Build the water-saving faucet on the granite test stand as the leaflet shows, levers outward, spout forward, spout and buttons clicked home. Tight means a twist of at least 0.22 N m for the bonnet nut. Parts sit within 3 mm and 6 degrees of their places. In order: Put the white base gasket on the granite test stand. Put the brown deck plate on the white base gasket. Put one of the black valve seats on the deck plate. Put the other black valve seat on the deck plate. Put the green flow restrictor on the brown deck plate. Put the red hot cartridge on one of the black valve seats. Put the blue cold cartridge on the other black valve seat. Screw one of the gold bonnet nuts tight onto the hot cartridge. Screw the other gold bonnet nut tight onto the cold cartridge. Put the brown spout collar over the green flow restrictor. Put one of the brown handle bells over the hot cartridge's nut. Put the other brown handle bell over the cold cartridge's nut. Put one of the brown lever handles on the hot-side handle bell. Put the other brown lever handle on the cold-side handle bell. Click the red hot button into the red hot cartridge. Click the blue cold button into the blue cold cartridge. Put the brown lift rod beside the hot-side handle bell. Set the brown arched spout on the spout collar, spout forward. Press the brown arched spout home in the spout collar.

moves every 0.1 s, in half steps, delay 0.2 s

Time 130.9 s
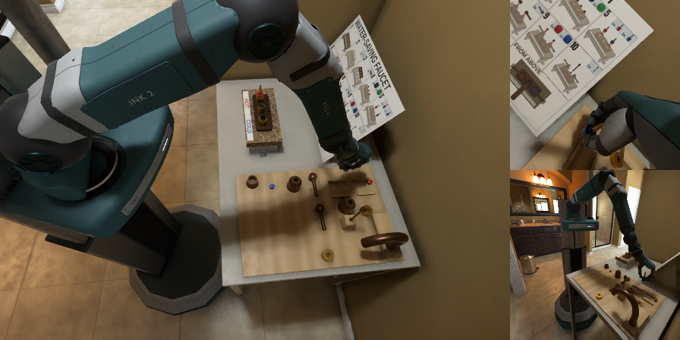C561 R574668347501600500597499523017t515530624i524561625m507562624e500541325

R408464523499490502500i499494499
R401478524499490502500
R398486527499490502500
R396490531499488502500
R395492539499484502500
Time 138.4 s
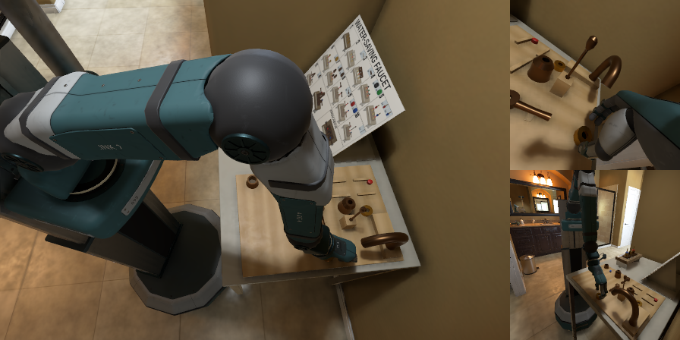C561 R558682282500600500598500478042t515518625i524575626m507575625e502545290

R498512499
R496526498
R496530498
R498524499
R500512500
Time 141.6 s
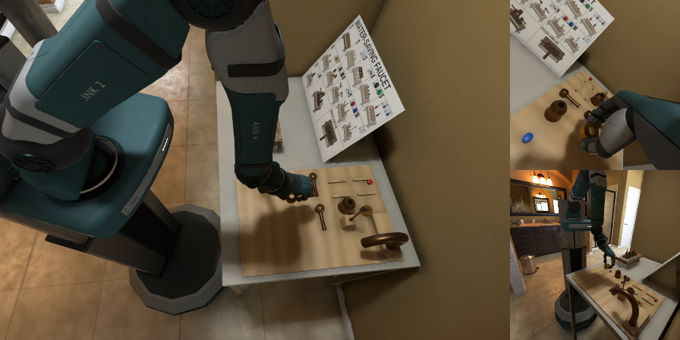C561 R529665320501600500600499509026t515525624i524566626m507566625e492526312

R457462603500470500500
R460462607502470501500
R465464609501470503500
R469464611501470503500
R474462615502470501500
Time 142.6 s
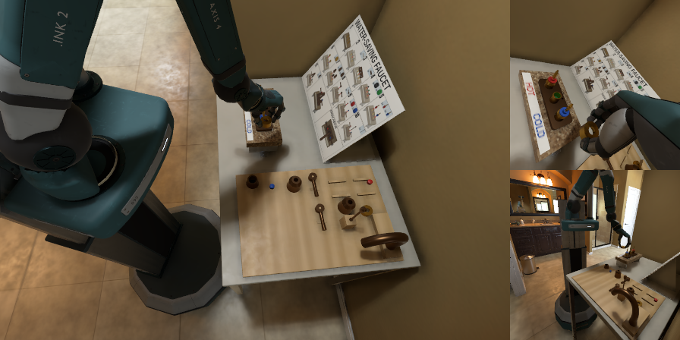C561 R512646372501600499582500558026t515525624i524566626m507566625e468511336

R491472615502478501500
R490482617502480501500
R490502608502482501500
R492526588502486501500t500512497
R493542558500492500500
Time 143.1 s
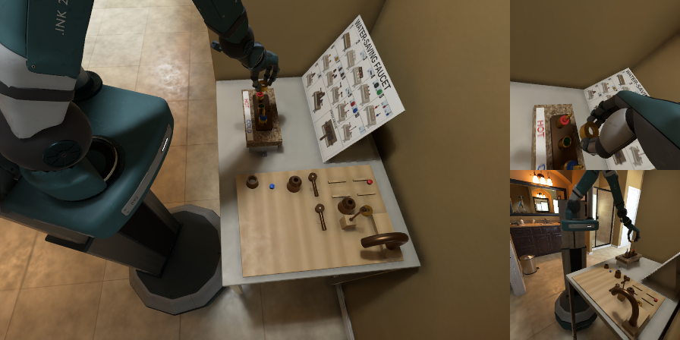C561 R511639401500600500569500572026t515525624i524566626m507566625e462511344

R497542529502496501500
R498530510
R497514501
hold
hold
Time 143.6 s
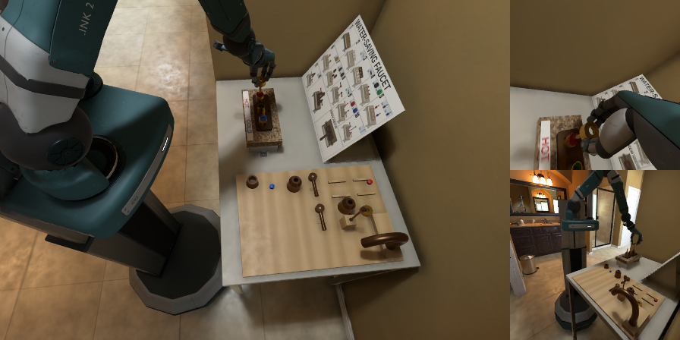C561 R510648411500600500565500576026t514525624i524566626m507566625e465519354

hold
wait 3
R500516500
R501534503
R501548503
R500548500
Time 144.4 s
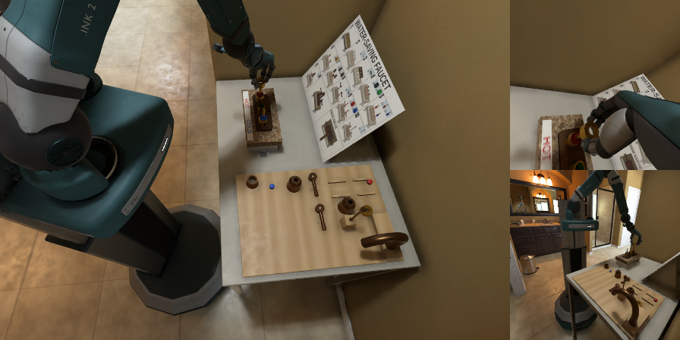C561 R509650411500600500565500576026t514525624i524566626m507566625e466520354

R499542497
R499532497
R500518500t502512498
hold
hold
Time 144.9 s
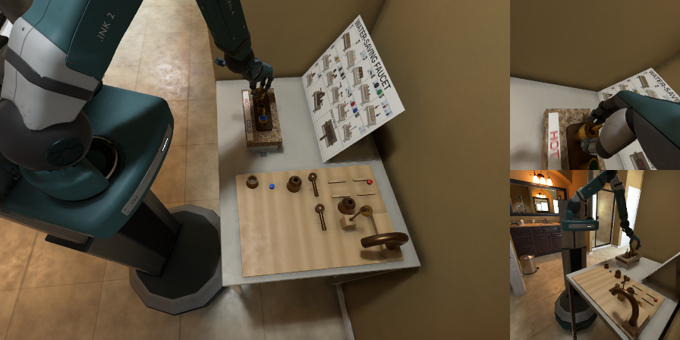C561 R509661412500600500565500576026t514525624i524566626m507566625e470527359

hold
R502502501t502509498i499494499m500497499
Rt501503500i500498500m500499500
R504504502t500499500i500501500m500501500
R505506504t500497500i500504500m500504500
R507506505t500496500i500506500m500506500
R504504506t501486499i500517499m500516500
R505504504t501480498i500520499m500519500
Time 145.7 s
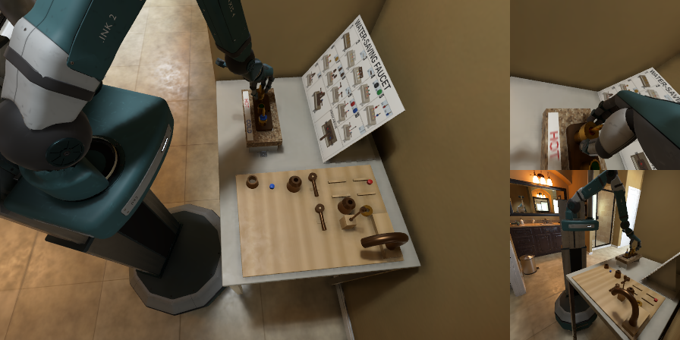C561 R510662412500600500565500576031t514521625i524567626m507567625e470529360

R503502508500498500500i499515500
R499502528500496500500t500494500i499507500
R497500549500492500500t500502501
R511500552
R531500541500500500500
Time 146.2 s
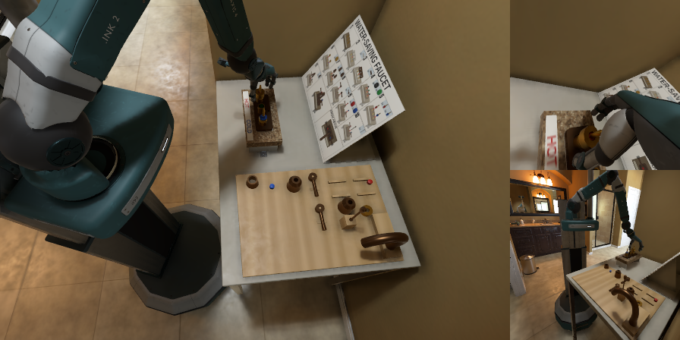C561 R511663415500600500564500577072t515501624i524588626m507588625e471530362

R545500521503504499500t499505500
R549500503501506498500t495508500
R539500479500508500500t490507500
R522500462500506500500t489502500
R495502455500504500500t488497499
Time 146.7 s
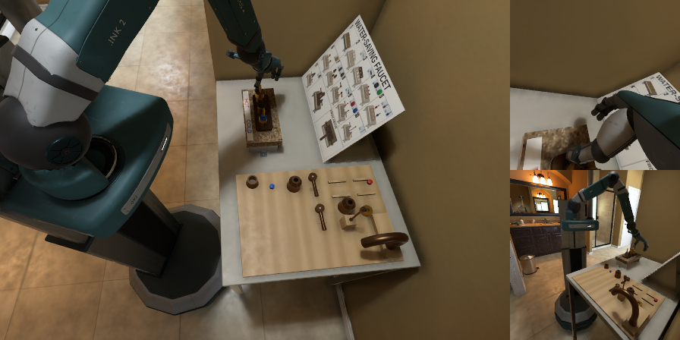C561 R518663424500600500565500576068t527506624i523589626m507588625e473535364

R474502463t492493499
R460502481500496500500t495491500
R456502501501492498500t500492500
R464502520500492500500t505493501
R478500536500492500500t509497501
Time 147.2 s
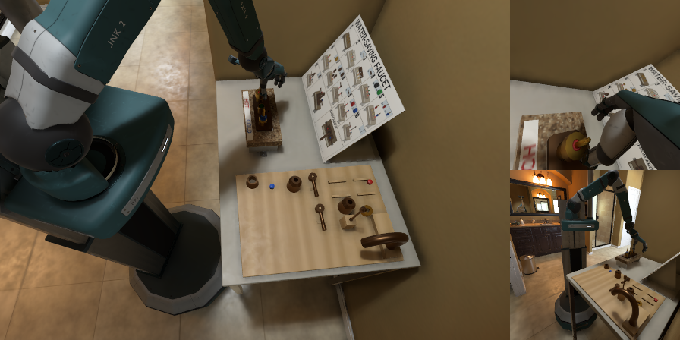C561 R517663416500600500567500574064t506509623i523589626m507588625e473532361

R500498541t512502501
R523498538t511508501
R541498521500504500500t505511501
R546498500500506500500t498510500
R536500476500508500500t494508500
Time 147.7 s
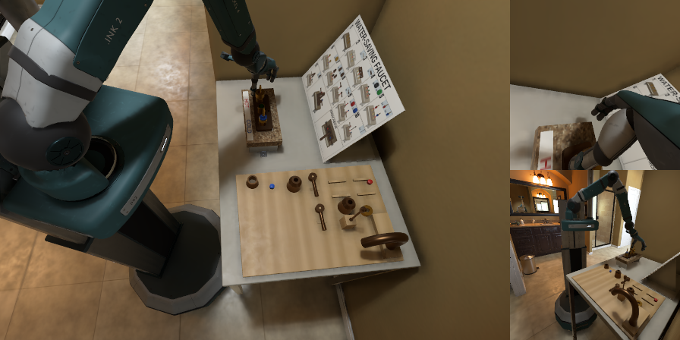C561 R513663423500600500563500578076t520497624i523589626m507588625e471534364

R521502461500508500500t489503500
R496502457t490496500
R475504461t490491500
R458502480501496498500t495488500
R452502500500492500500t500487500
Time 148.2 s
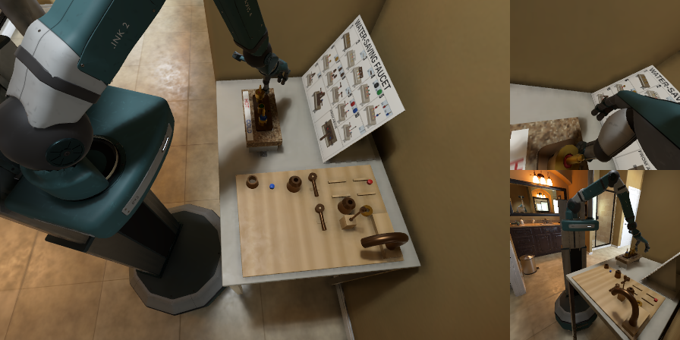C561 R521662418500600500568500574057t516517624i523589626m507588625e474534361

R464502520500492500500t505489500
R478500536500492500500t510495501
R502498542t511500501
R523498538t510505501
R540500519502504501500t503509501
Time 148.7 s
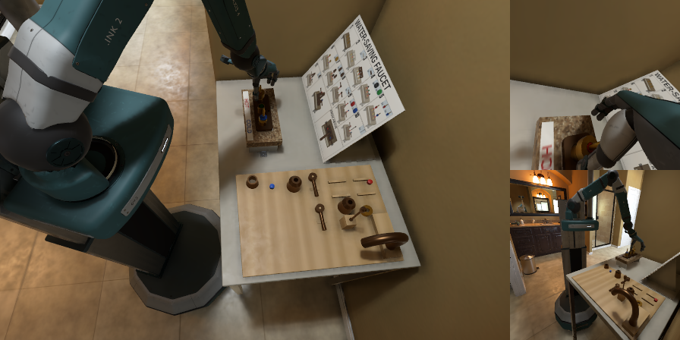C561 R512663419500600500563500578077t509497623i523589626m507588625e471532363

R546500500502508501500t498510501
R538500477500508500500t494509501
R523500460501506498500t491505501
R497502455t489498500
R475504461t488493499
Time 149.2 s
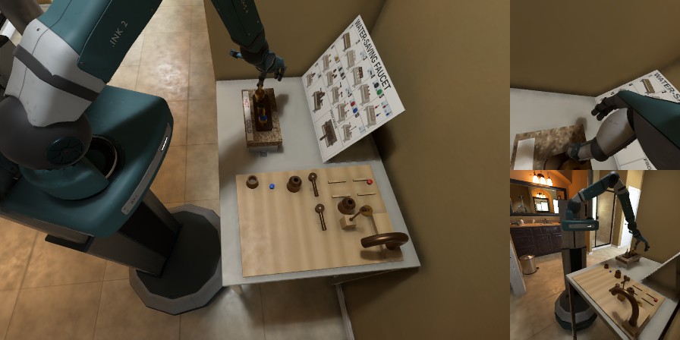C561 R520663423500600500566500575064t528509625i523589626m507588625e474535363

R458504480500496500500t490489499
R452504500500494500500t496486499
R461502521500492500500t501489500
R476500536500492500500t507494500
R500498541t511500501
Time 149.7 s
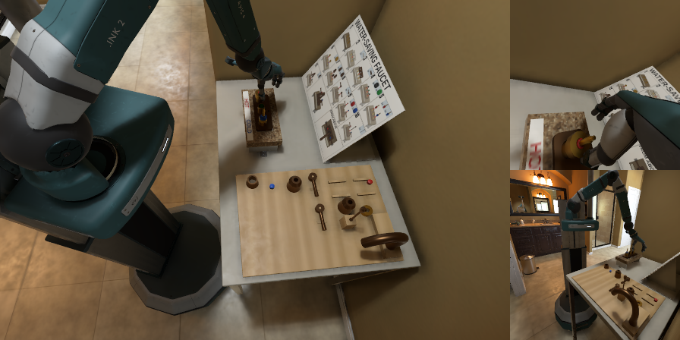C561 R515663416501600500566499575067t504506623i523589626m507588625e473532361

R522498540t512506501
R540498523500504500500t506510501
R548498500500506500500t499511501
R539498475500508500500t494509500
R523500460500508500500t488504500
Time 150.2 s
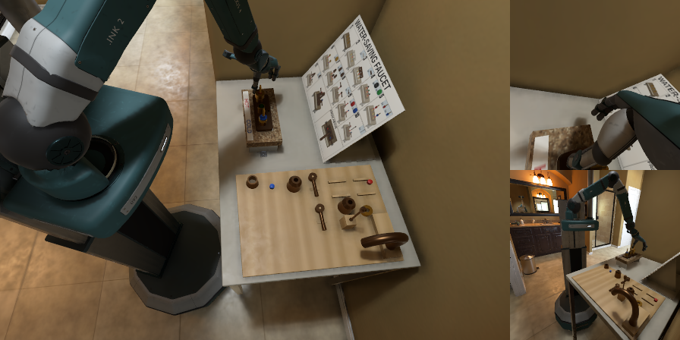C561 R515663424500600500563500577074t524499624i523589626m507588625e472535364

R496502457
R477504462t490492500
R460504481500496500500t494489500
R452502500500492500500t499487500
R461500521500492500500t504489500
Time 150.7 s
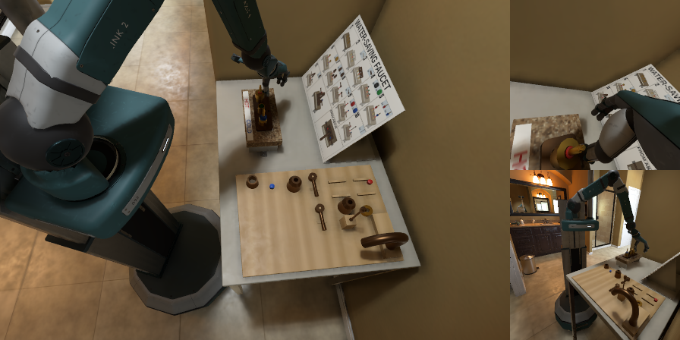C561 R520663416500600500568500574058t512515624i523589626m507588625e474533361

R476500536500492500500t509495501
R500500541t511500501
R522498540t510506501
R541498521503504499500t504509501
R546498500501506498500t498510501
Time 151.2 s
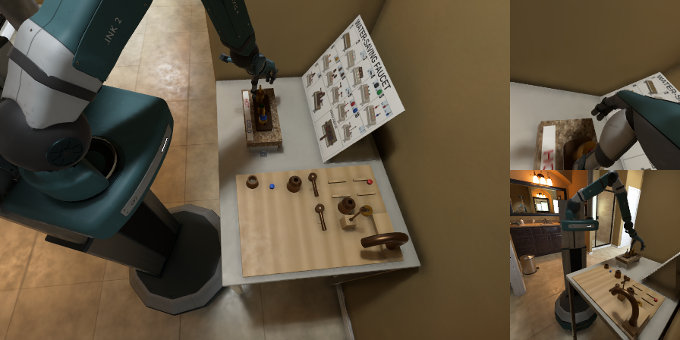C561 R512663421500600499563500578078t514495624i523589626m507588625e471533364

R539500475500508500500t494509501
R525500461500508500500t487507501
R502500458t482504501
R478504460t480495500
R451504473498494499500t487489499
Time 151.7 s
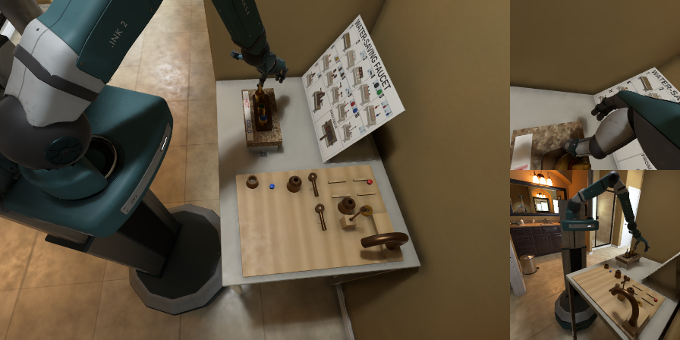C561 R522662419500600501568500573057t527516625i523589626m507588625e475534361

R439502490499490497500t493488499
R453500493495480491500t498489499
R472498490488472486500t502493500
R479500487485468483500t505499501
R482500486488470482500t507502501
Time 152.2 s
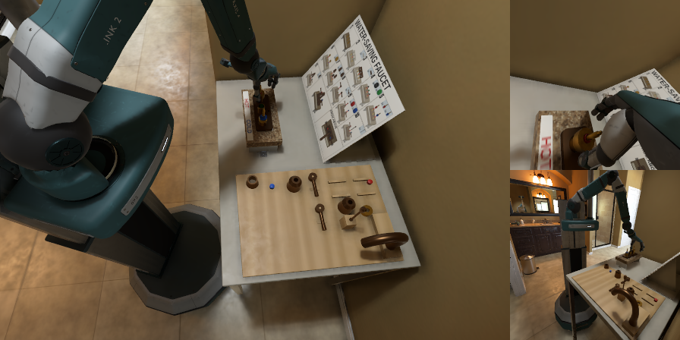C561 R512663414503600499562499578068t508505623i523589626m507588625e471531361

R490500492495480487500
hold
R501500498t501501500
hold
Rt500505500i500496500m500495500
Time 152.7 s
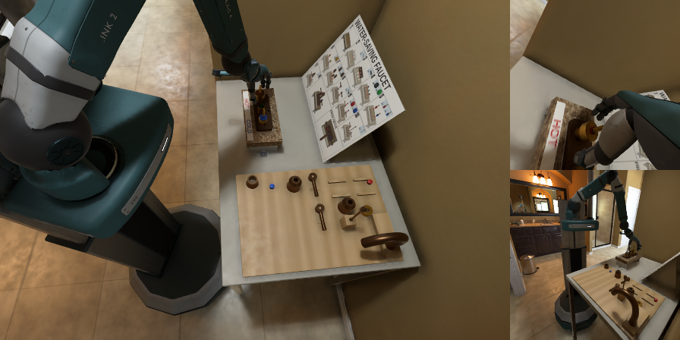C561 R509663412516599493545499589069t515504624i523589626m507588625e470529361

R498500499499496497500t500505500
R498500499496490494500t500505500i500496500m500495500
R497500501495486491500t500505500i500496500m500495500
R497500501496486490500t500505500i500496500m500495500
R498500499497488492500t500504500i500495500m500495500
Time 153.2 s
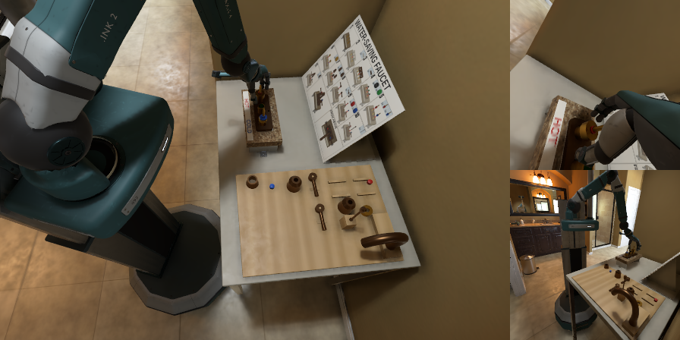C561 R509663412520598492540500592058t515510624i523584626m507583625e469529362

R498500499498492495500t500504500i500495500m500495500
R500500500499496497500t500504500i500495500m500495500
R500500500t500504500i500495500m500495500
Rt500504500i500495500m500495500
Rt500504500i500495500m500495500
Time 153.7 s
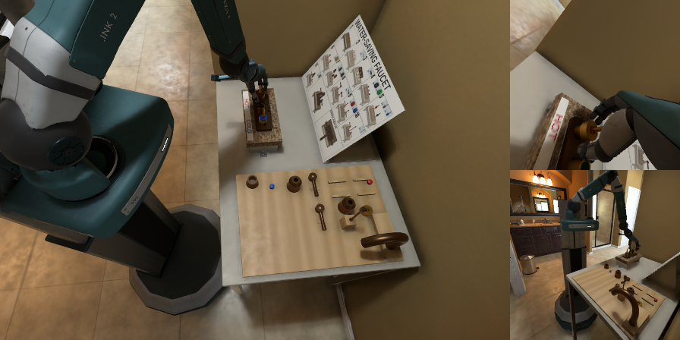C561 R509663412525597491534500594045t515516624i523577626m507575625e469529362

Rt500504500i500494500m500495500
Rt500504500i500495500m500495500
Rt500504500i500494500m500495500
Rt500504500i500494500m500495500
Rt500504500i500499500m500500499
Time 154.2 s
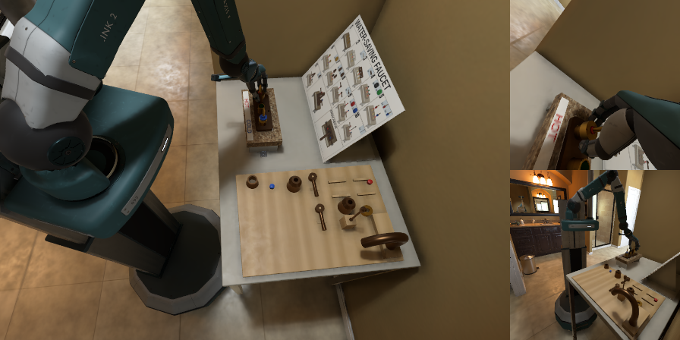C561 R509663412524597491534500594032t515522624i523569626m507568625e469529362

Rt500506499i500496499m500497499
Rt502520495i499490497m499490496
Rt503531489i498483494m499484493
Rt504534486i497481493m499483492
Rt504535486i497480493m499483492
Rm500483493
Rm500483493
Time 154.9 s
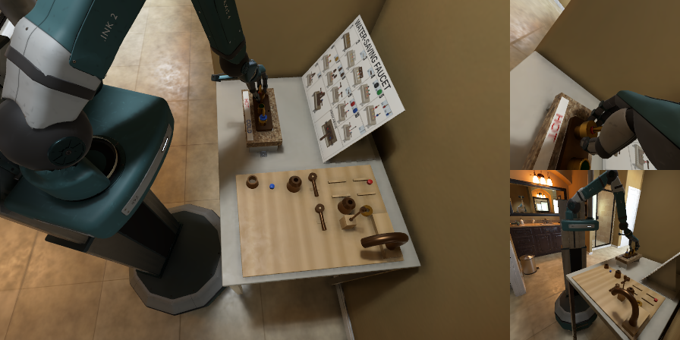C561 R509663412524597491534500594024t516526624i524566625m505564625e469530362

Rt503534486
R500498500502506505500
R500498500505514509500
R503498499505520513500
R503498499506522516500
R503498499508524516500
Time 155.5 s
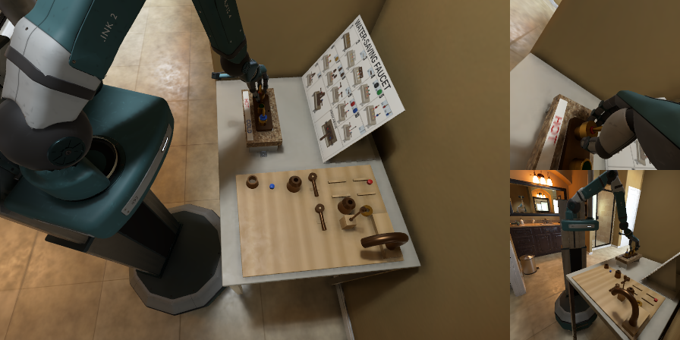C561 R509663412520598492540499592024t515526624i524566625m506564625e469529362

R503498497509526515500
R503498497511526515500
R503498497512526514500t508534487
R504498495512526514500
R504498495512526514500t512534487
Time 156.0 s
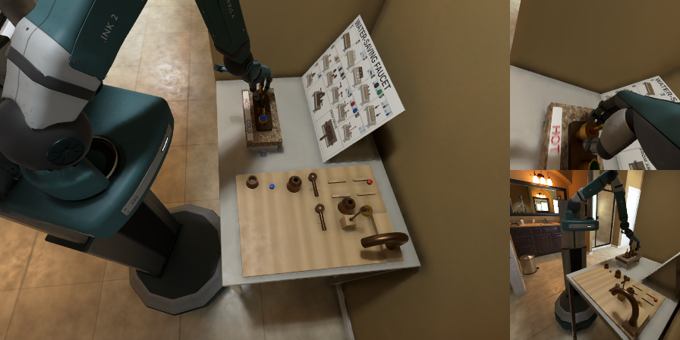C561 R509663412504600497559499581023t510526624i525565625m506565625e470529361

R504498495512526514500
R504500495512524512500
R502500494512524512500t513534486
R502500494514526512500
R503500493514526512500t514534486
